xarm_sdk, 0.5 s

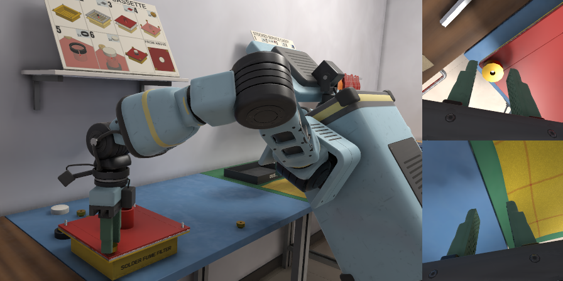R 397 -199 91, 0 -1 -100, -9 -100 1, 35. L 292 634 96, 0 1 -100, 64 -77 -1, 39. Base. Camera -293 997 410, 66 -74 -15, -74 -67 4
right.set_servo_cartesian([397.2, -199.2, 90.6, 179.5, 0.2, -4.9])
right.set_gripper_position(274)
left.set_servo_cartesian([292.4, 634.4, 95.9, -179.7, -0.3, 39.8])
left.set_gripper_position(298)
base.move(0.0, 0.0, 0.0)

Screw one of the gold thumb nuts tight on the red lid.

right.set_servo_cartesian([397.4, -199.2, 90.4, 179.5, 0.2, -4.9])
left.set_gripper_position(204)
base.move(-0.1, 0.0, 0.0)
